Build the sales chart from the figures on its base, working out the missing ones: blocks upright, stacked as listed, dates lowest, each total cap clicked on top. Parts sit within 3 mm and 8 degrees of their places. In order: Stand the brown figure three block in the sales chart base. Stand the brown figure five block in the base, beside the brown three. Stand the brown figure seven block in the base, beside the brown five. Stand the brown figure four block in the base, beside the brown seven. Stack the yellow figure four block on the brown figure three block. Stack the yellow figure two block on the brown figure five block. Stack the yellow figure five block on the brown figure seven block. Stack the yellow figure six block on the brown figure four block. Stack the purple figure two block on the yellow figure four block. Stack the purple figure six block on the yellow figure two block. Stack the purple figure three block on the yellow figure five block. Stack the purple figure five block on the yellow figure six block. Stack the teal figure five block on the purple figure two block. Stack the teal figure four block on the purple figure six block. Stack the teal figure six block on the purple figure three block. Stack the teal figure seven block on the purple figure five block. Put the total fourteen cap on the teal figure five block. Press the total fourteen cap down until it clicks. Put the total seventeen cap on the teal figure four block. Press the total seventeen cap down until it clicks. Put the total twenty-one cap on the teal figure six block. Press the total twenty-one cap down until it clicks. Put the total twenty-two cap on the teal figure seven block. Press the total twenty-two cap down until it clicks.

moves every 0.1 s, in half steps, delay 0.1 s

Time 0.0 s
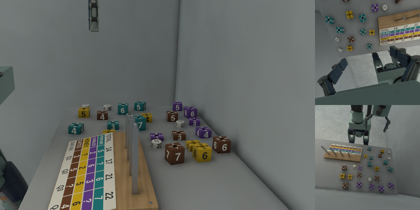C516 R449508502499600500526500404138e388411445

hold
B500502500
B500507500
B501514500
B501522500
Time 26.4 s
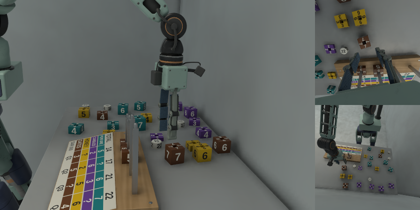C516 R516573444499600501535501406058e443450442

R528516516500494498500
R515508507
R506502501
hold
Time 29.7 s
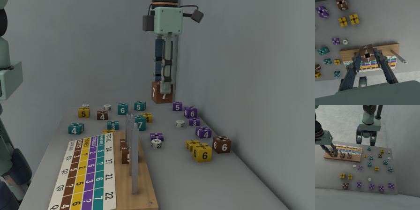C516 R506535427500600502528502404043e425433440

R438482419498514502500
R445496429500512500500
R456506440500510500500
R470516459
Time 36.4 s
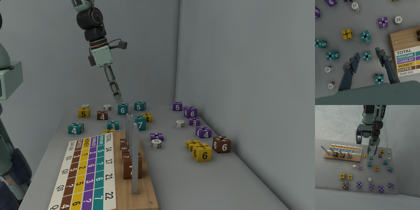C516 R467566511532594506518500402058e408421495

R465520559501498494500
R459524562501498494500
R452530571501500492500e442530596
R445532577501500490500e430536597
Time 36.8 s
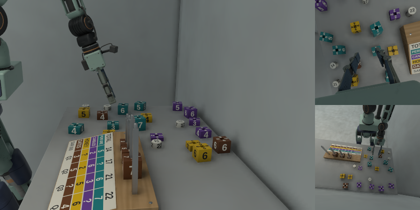C516 R459571524537592507518501402058e397426514

R446530569501498492500e425538585
R453524556501498494500e432534564
R463518539502500496500
R476512526
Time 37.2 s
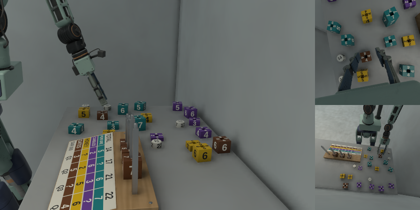C516 R449577536542590508518500402058e383433529

R487506515
R495504507
hold
R498500500500500498500
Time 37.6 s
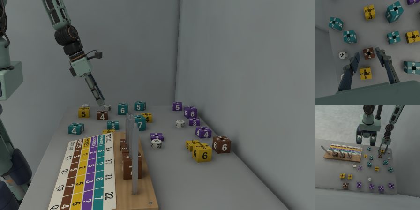C516 R447578538542590508518500402058e381434531

hold
hold
hold
hold
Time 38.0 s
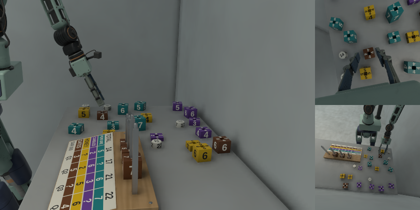C516 R447578538543590508518500402058e380435531

R500504500
R502512500
R502532498
R500550498
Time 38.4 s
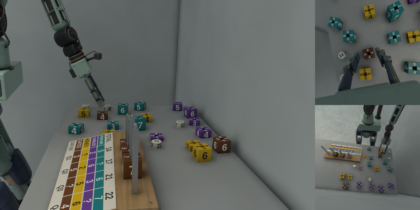C516 R447580538543590508518500402058e380436532

R500556500
R500550500502500500474
R500534498
R500516500
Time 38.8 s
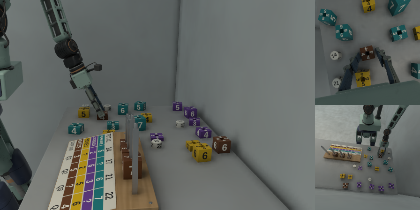C516 R447591538544590508518500402048e385447542

R500506500
hold
hold
hold
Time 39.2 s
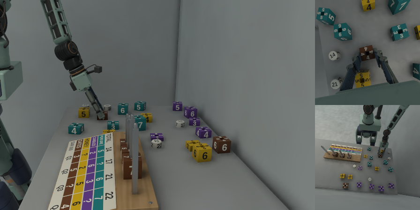C516 R447592538544590508518501402043e385447542

hold
R500500500
R500494500
R508478495
R517460486
R534448471
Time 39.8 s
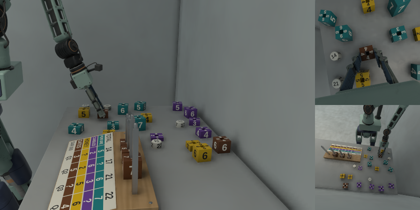C516 R448589537543590509518501402043e385445541

R550442457
R565446446
R575452437
R578460433
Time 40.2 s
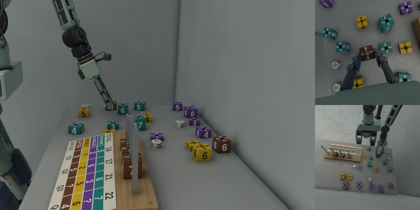C516 R462576526543590509518501402043e397432523

R580464429
R575466423
R567466418
R558464412498502498500
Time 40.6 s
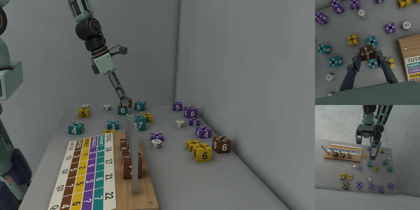C516 R476569512543590509518501402043e408427509

R550464411e524478405
R537470420e516480410
R528474429e509484417
R522478436e505488417
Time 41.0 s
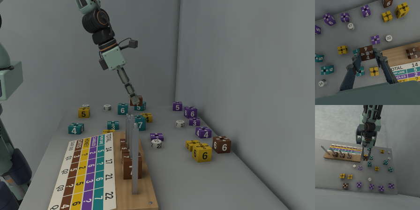C516 R486562493543590508518500402043e414421485

R517480440e501492418
R513482447e495494420
R512482453e493496418
R510484453e490500417
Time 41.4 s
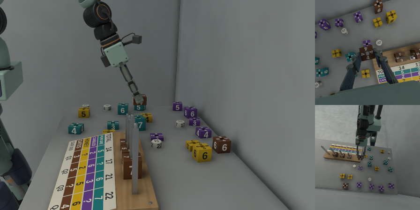C516 R489558482543590508518500402043e413420468

R511482445e486500413
R508478437e480502415
R506478435e475504424
R508476429e469506428
